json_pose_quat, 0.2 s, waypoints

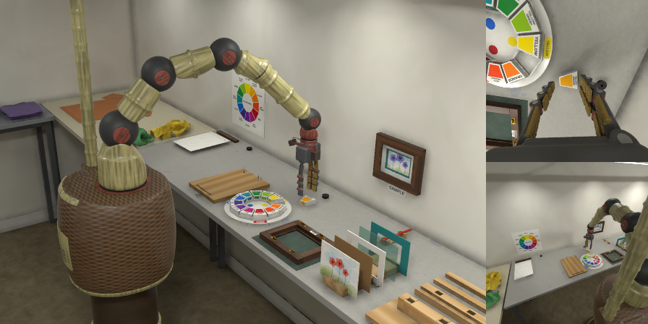R 720 -80 890, -1 0 -100, 94 34 0, 56. Base. Camera -385 -1808 1846, 40 83 -38, 90 -44 0
{"arm": {"position": [0.720, -0.080, 0.890], "rotation": [0.003, -0.573, -0.820, 0.000], "gripper": 0.056}, "base": [0.000, 0.000, 0.000]}

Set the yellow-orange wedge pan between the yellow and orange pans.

{"arm": {"position": [0.722, -0.081, 0.885], "rotation": [-0.004, -0.570, -0.822, -0.001]}}
